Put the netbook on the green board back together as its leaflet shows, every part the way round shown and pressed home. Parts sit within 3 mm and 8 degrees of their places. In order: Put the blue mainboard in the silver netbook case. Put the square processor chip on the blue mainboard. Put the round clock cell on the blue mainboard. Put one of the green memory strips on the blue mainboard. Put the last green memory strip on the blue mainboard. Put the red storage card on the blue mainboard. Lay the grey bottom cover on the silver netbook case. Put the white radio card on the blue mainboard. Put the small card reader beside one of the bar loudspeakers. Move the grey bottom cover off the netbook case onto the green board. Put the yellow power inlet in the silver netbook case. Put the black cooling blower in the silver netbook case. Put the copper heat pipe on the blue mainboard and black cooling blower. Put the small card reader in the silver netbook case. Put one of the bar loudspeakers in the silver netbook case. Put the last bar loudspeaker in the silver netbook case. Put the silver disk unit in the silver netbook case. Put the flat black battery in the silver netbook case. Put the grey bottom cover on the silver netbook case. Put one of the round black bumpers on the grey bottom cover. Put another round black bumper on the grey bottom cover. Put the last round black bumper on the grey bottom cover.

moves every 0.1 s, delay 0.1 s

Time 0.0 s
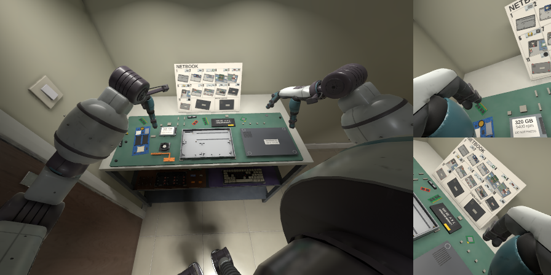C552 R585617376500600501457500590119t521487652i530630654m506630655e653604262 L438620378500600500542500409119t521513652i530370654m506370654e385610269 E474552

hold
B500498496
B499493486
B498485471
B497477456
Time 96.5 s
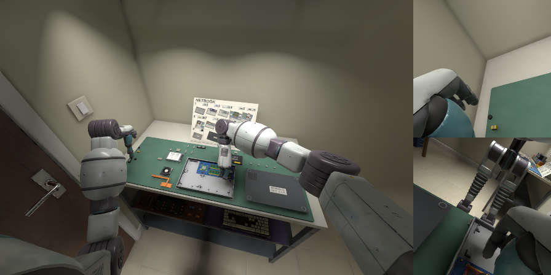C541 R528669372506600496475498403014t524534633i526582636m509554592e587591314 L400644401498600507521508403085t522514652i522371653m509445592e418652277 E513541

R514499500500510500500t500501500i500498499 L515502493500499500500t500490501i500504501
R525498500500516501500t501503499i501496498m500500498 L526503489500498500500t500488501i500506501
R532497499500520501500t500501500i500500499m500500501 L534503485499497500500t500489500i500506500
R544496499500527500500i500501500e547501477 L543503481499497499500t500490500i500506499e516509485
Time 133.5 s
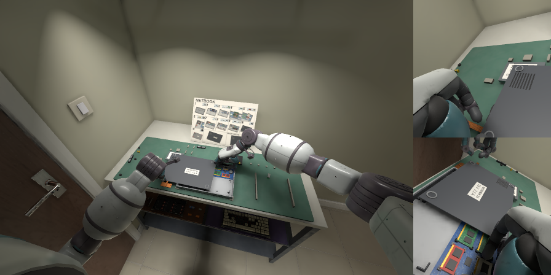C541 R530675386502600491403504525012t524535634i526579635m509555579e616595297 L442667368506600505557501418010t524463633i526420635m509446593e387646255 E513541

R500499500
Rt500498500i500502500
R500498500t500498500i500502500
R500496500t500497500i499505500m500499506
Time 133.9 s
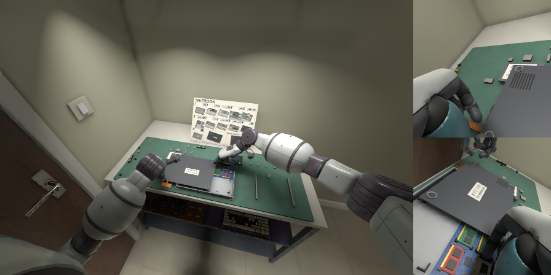C541 R530675386502600491403504525015t524533633i526581635m509555579e616595297 L442666368506600505557501418010t524463633i526421635m509446593e387646255 E513541

R501494500m500498509
Rt500499500m500498509
Rm500500507
Rm500501505
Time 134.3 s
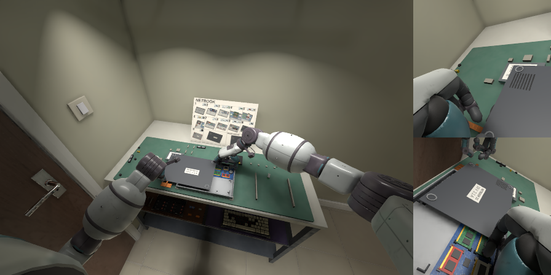C541 R530673386502600491403504525018t524531633i526585635m509553589e616595297 L442666368506600505557501418010t524463633i526420635m509446593e387646255 E513541

hold
hold
R499500500502500500500t500504500i500497500m500500501
R499501500503500500500t500507500i501493500
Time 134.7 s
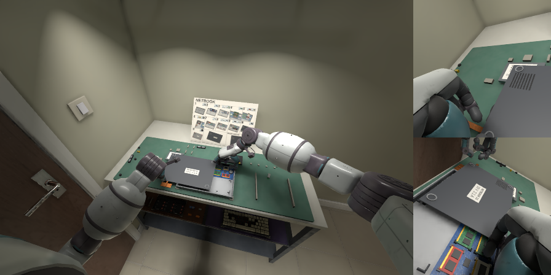C541 R530673386502600492403504525017t524532633i525585635m509554592e616595297 L442666368506600505557501418010t524463633i526420635m509446593e387646255 E513541

R500502500504500499500t500504500i501495500
R500502500504500499500t500502500i501495500
R500503500i500496501
R499504499t500501500
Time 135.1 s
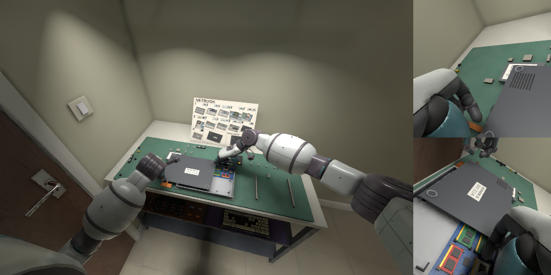C541 R530674386503600497403504525009t524536634i527577635m509554593e618595296 L442666368506600505557501418010t524463633i526420635m509446593e387646255 E513541

R500505500t500503500i500498500
R500505500t500504500
R500505500t500501499i500497499
R500506500t500506497i501492497m500500497
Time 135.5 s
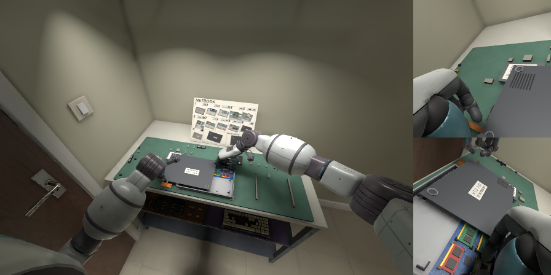C541 R530675386503600497403504525004t524540633i527575635m509554593e617596296 L442667368506600505557501418010t524463633i526420635m509446593e387646255 E513541

Rt501510495i502489495m500499496
Rm500500496
Rt501504499i500499500m500500496
Rt499494504i498511506m500500503
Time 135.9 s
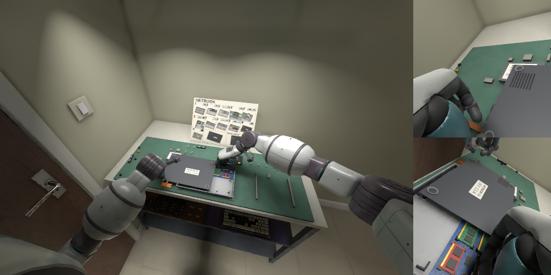C541 R530676386503600497403504525000t525548629i528566630m509554588e617596296 L442667368506600505557501418010t524463633i526420635m509446593e387646255 E513541

R500500500t499493504i497513506m500500503 L500500500
Ri497514507
Ri498511505m500501502
Ri498509505
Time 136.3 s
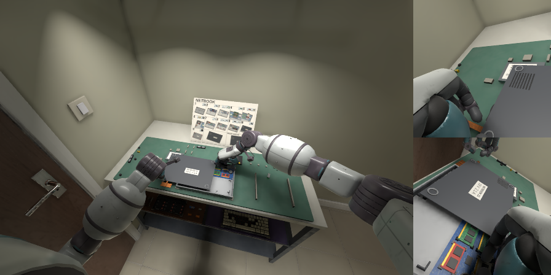C541 R530675386503600497403504525003t524541633i527575634m509554592e617596296 L442667368506600505557501418010t524463633i526420635m509446593e387646255 E513541

hold
Rm500500501
R500501500i498508504
R500498500
R501492500501500499500
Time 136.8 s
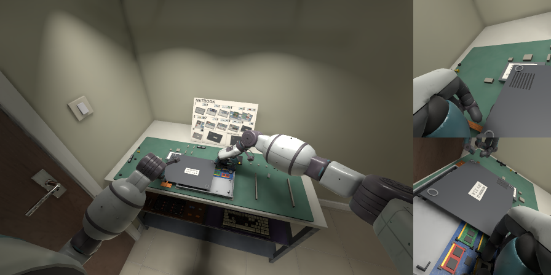C541 R530674386503600497403504525005t524541633i526579637m509554593e617596296 L442667368506600505557501418010t524463633i526420635m509446593e387646255 E513541

R500485500i499503502
R500485500i500497499
Ri501493497
hold
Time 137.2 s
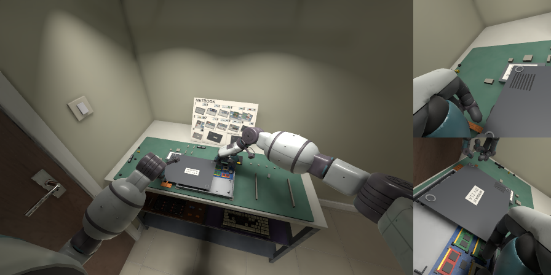C541 R530670386504600498403504525005t524541633i526579637m509554593e619594296 L442666368506600505557501418010t524463633i526420635m509446593e387646255 E513541

Ri501496498
hold
R502500500500501500500t500496500i500503499
R506499499499505500500t500493500i499507500
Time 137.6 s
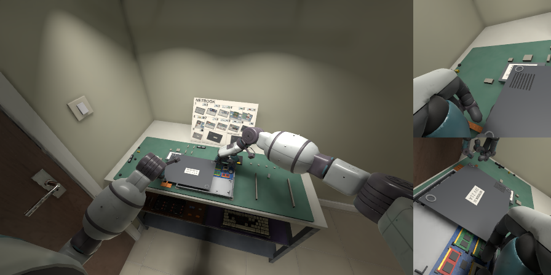C541 R530670386504600498403504525004t524540633i527576635m509554593e619594295 L442666368506600505557501418010t524463633i526420635m509446593e387646254 E513541

R512499497499509500500t500490500i498510500
R519499496499515501500i499507500
R525499495499520502500e526494480
R533498493498526502500
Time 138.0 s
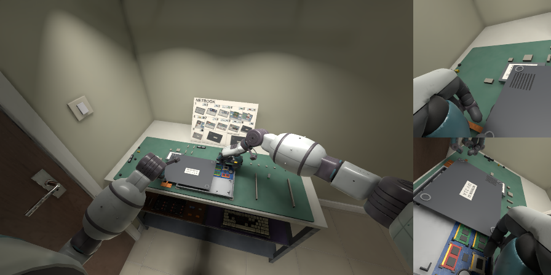C541 R537669384502600496410504544019t524531633i525586635m509554593e626592290 L442667368506600505557501418010t524463633i526420635m509446593e387646254 E513541

R538497492498529502500
R540498491499532502500
R541499491499533503500
R541499490500533503500
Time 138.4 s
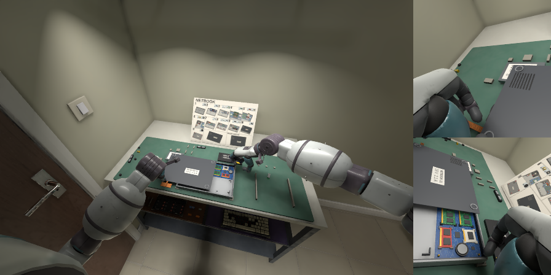C541 R552668381496600494437503578019t524530633i525586635m509554593e639590277 L442667368506600505557501418010t524463633i526420635m509446593e387646255 E513541

R541500490500533503500
R541500490500533503500
R541501491500533503500
R541502490501533502500
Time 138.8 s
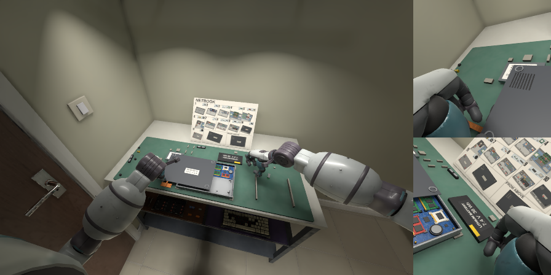C541 R569668377489599497478501598019t524530633i525586635m509554593e647592262 L442667368506600505557501418010t524463633i526420635m509446593e387646255 E513541

R540503490501532502500e511508470
R540503490501532502500e509507474
R538502491501531502500
R532503492501527501500
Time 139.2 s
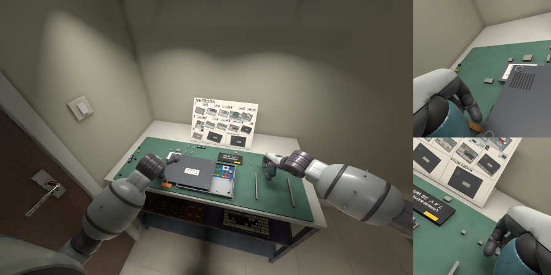C541 R585668373485599504523499597019t524530633i525586635m509554593e651595250 L442666368506600505557501418010t524463633i526420635m509446593e387646254 E513541

R526502493501522500500
R519502495501516500500
R512502497501511500500
R505502499
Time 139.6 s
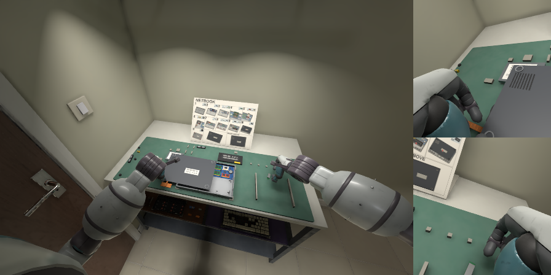C541 R594669371485598510546498589019t524530633i525586635m509554593e652598246 L442666368506600505557501418010t524463633i526421635m509446593e387646254 E513541

hold
hold
hold
R498503501
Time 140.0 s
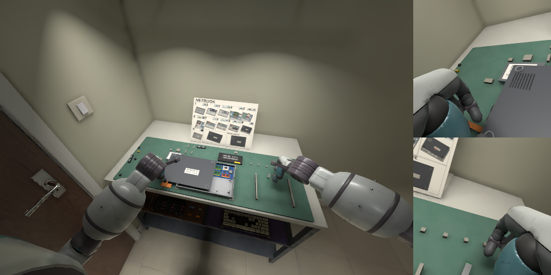C541 R594669371486598510547498588019t524530633i525586635m509554593e652598246 L442666368506600505557501418010t524463633i526420635m509446593e387646254 E513541

R496506502
R493509503
R492510504
R491511504
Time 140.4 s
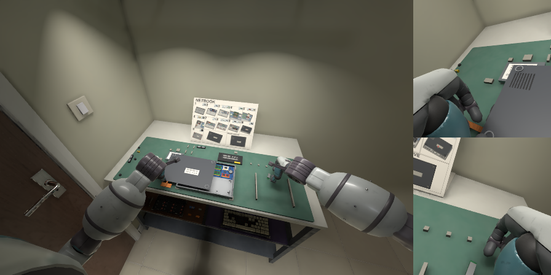C541 R591672372486598510547498588019t524530633i525586635m509554593e650600247 L442666368506600505557501418010t524463633i526420635m509446593e387646254 E513541

R493511503
R495510502e496503505
R498509501
R500507501
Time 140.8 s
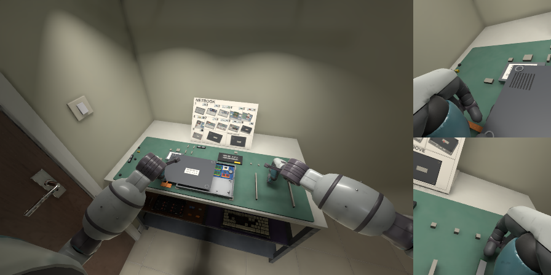C541 R589676373486598510547498588019t524530633i525586635m509554593e648602249 L442666368506600505557501418010t524463633i526420635m509446593e387646255 E513541

R500506499499501500500
hold
R500500500500500500500
hold
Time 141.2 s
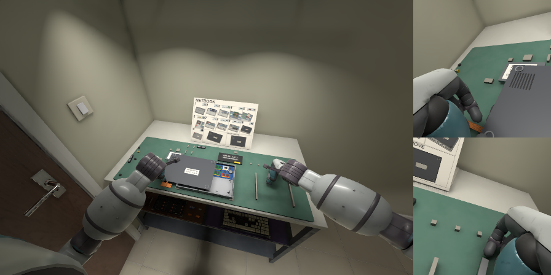C541 R589677373486599509547498588019t524530633i525586635m509554593e648603249 L442666368506600505557501418010t524463633i526420635m509446593e387646255 E513541

hold
Rt500502500i500498500
Rt500505500i500495500
hold
Ri500495500
Ri500495500
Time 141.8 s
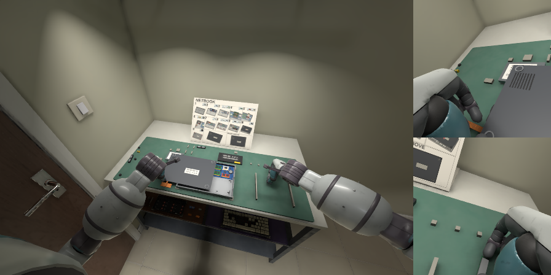C541 R589677373486599509547498588013t524535633i526582635m509554593e648603249 L442666368506600505557501418010t524463633i526420635m509446593e387646254 E513541

Rt500501500i501495500
Rt500499499i500499499
Rt501502498i501497498m500500497
Rt501505498i501495497m500499496
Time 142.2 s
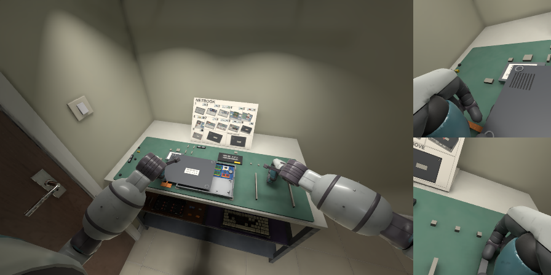C541 R589677373486599509547498588012t524534633i526579635m509554593e648603249 L442667368506600505557501418010t524463633i526421635m509446593e387646254 E513541

Rm500499496
Rt500507498i501493497m500500496
Rm500500496
Rm500500496
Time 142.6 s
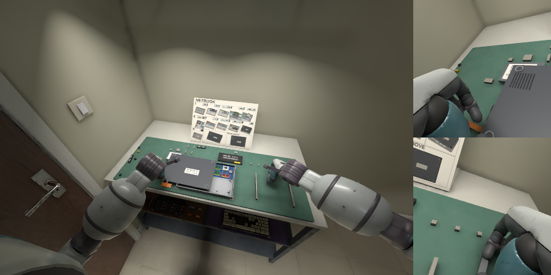C541 R589677373486599509547498588011t524535633i526579635m509554587e648603249 L442666368506600505557501418010t524463633i526420635m509446593e387646255 E513541

Rm500500496
hold
Rm500500496
R500499500
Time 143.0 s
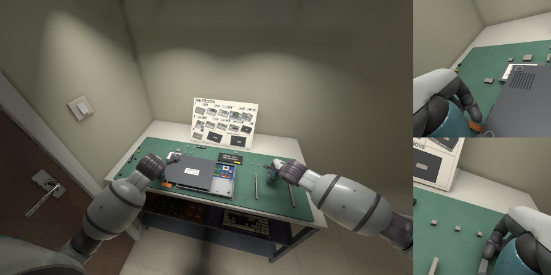C541 R589677373486599509547498588011t524535633i526579635m509554583e648603249 L442667368506600505557501418010t524463633i526420635m509446593e387646255 E513541

R500495500
R498487501m500502498
R495478503500498500500
R485474508500494500500
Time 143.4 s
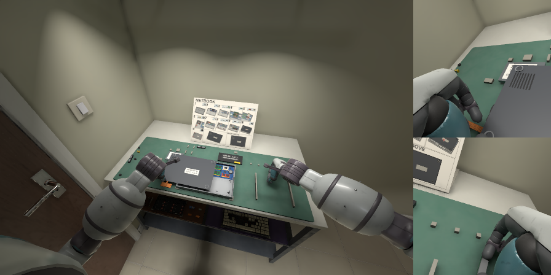C541 R589674373486599509547498588012t524535633i526579635m509555579e648601250 L442666368506600505557501418010t524463633i526420635m509446593e387646254 E513541

R472474516500489500500
R458478523500484501500e489494530
R450483528500481501500e484494537
R445488531500479501500e480496540
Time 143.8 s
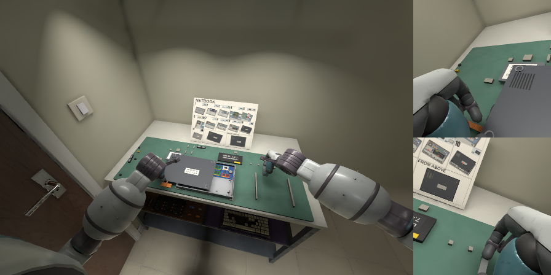C541 R576664380484598507531498595012t524535633i526579635m509556579e644599261 L442667368506600505557501418010t524463633i526420635m509446593e387646255 E513541

R443492531500478501500e475499542
R443495531500477501500e473499542
R443496531500478502500e470497543
R443499531500478502500e466496543
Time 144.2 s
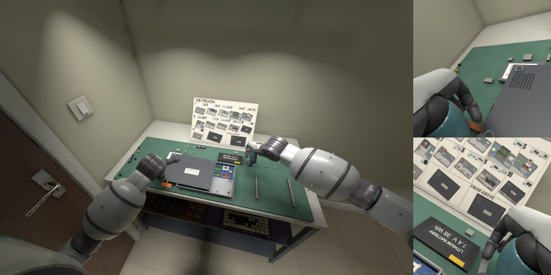C541 R554661393482598501501499600012t524535633i526579635m509556579e634598278 L442666368506600505557501418010t524463633i526420635m509446593e387646255 E513541

R443501532500478502500e461496543
R443504532500478501500e457496543
R442508531500478501500e452497542
R444511529500479501500
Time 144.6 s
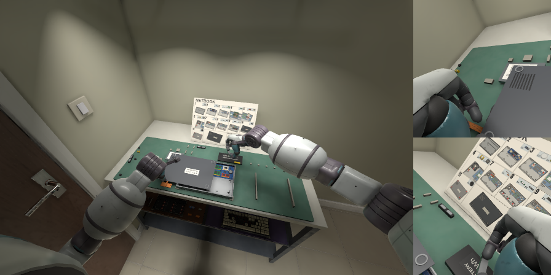C541 R530662405482598494470500595012t524535633i526579635m509556579e616596296 L442667368506600505557501418010t524463633i526421635m509446593e387646255 E513541

R449513528500481502500
R459519522500484501500
R472525515501489501500
R485524508501495501500
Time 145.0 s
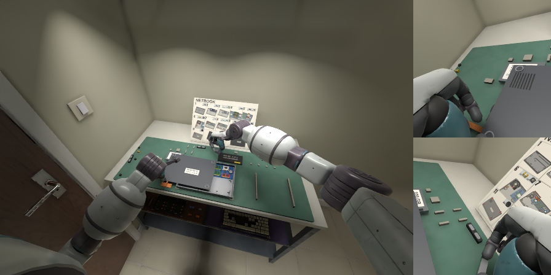C541 R512668415483598489447500585012t524535633i526579635m509556579e596598307 L442667368506600505557501418010t524463633i526420635m509446593e387646254 E513541

R495520502
R500512500501500500500
hold
hold
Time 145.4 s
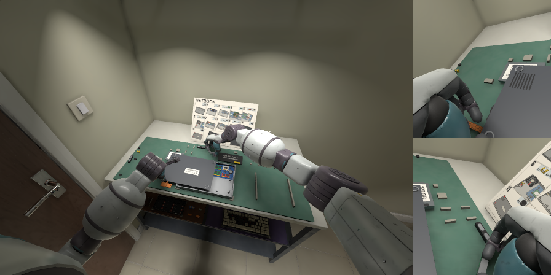C541 R509675417482598489444499583012t524535633i526579635m509556579e592601307 L442666368506600505557501418010t524463633i526421635m509446593e387646255 E513541

hold
R499503500500499501500
R499504501
R499506501499499501500
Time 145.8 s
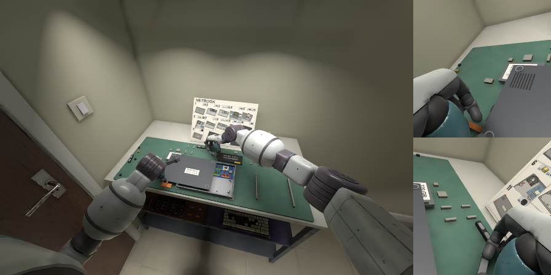C541 R509676417482598489444499583012t524535633i526579635m509556579e592602307 L442667368506600505557501418010t524463633i526420635m509446593e387646255 E513541

R500504501
R499504500
R500503500
hold
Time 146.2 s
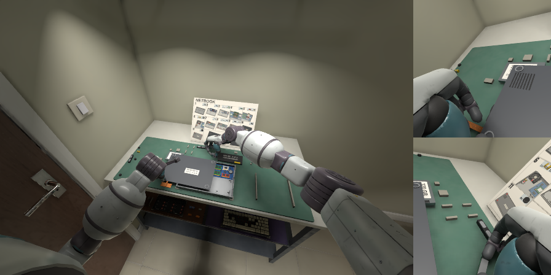C541 R509677417481598488443499582012t524535633i526579635m509556579e590603307 L442666368506600505557501418010t524463633i526420635m509446593e387646255 E513541

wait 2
R500501500t501505498i501494498
Rt500502499i500498499
Rt500499500i500501500
hold
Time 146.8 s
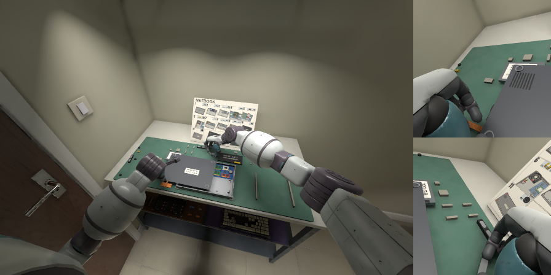C541 R509678417481598488443499582012t524535633i526580635m509556579e590603307 L442667368506600505557501418010t524463633i526420635m509446593e387646255 E513541

R500500500t500498500i500501500
R500497500t500498500i500502500m500500501
R500494500i500503500m500499504e504494501
R500491500m500500507
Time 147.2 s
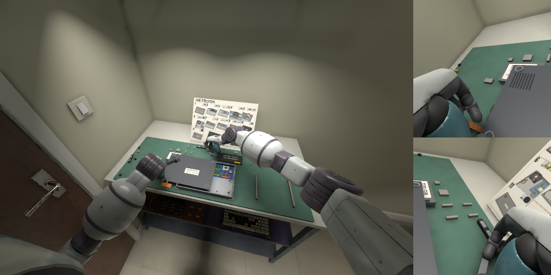C541 R509677417481598488443499582015t524533633i526581635m509556579e591602307 L442666368506600505557501418010t524463633i526420635m509446593e387646254 E513541

R500485500i499502500m500500507
R500482500m500500507
R501486500m500499506
Rm500499505
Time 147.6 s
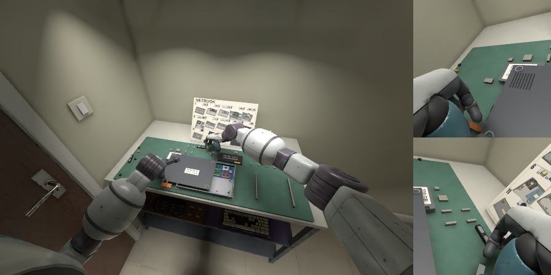C541 R509671417481598488443499582016t524532633i525584635m509555589e593599308 L442667368506600505557501418010t524463633i526420635m509446593e387646255 E513541

hold
hold
Rm500500501
hold
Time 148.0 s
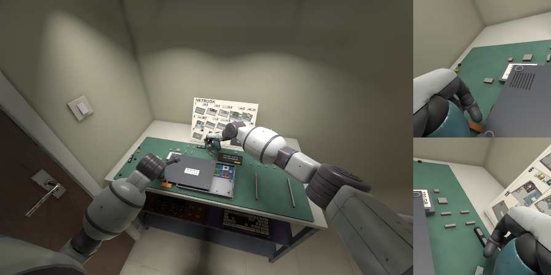C541 R509671417481598488443499582016t524532633i525584635m509554593e594599308 L442667368506600505557501418010t524463633i526420635m509446593e387646255 E513541

Rt500502500i500498500 Lt500501500i500499500
R502497495501500499500 L497496497i500498500
R504493489502500498500t501506499i501494498m500500498 L494493494t500501500
R508489479503500497500t500502500i500499500m499500500 L492495492
R510488472504499495500t500502499i500497499m500500499 L492501491500500501500
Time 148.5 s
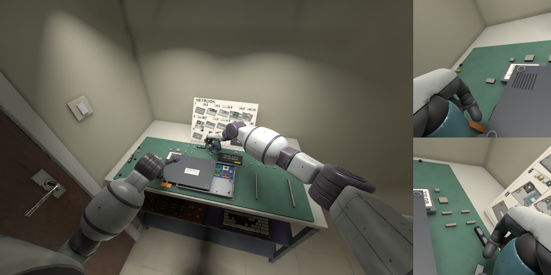C541 R510669414483598490443499582010t525536633i526580634m509554592e600598305 L440665366506600505557501418011t524464633i526419635m509446593e385645253 E513541

R513490467504499494500t500498501i500502501m500500501 L494503494
R512492469504500495500t500499501e532493484
R510496474503500496500
R507498481502499497500
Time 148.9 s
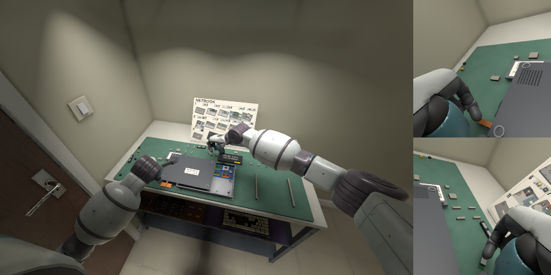C541 R515665402491600497443497582012t524535633i526581635m508554593e613596299 L438665365505600505557501418011t524464633i526419635m509446593e384645251 E513541

R503500490501499498500
hold
R499500500
hold
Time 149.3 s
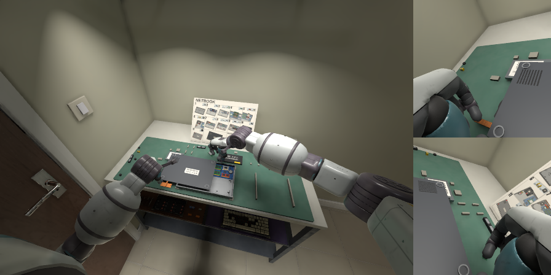C541 R516665398493600498442497582012t524535634i526581635m508554593e615596297 L438665365505600505557501418011t524464633i526419635m509446593e384645251 E513541

hold
R498503498 L502503501
R496505496 L503505503
R494508494499501500500 L505508505
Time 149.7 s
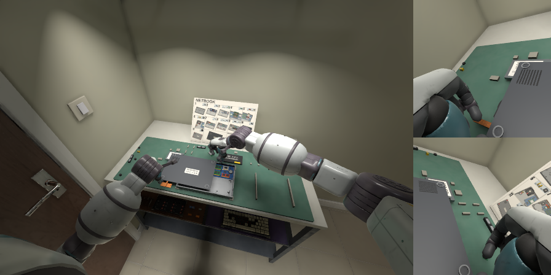C541 R516666398493600498442498582012t524535634i526581635m508554593e614597297 L439667365505600505557501418011t524464633i526419635m509446593e385645252 E513541

R494508495 L506509506
R493510494 L507511505
R494511494 L507511505
R496510496 L504510503
